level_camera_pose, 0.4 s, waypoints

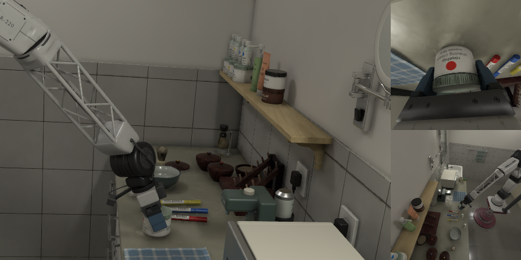R -44 669 1432, 41 91 7, -16 0 99, 76. Camera 713, 2 27 96, 100 -9 0
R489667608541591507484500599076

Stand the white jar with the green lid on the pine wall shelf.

R489650608541591506484500599069
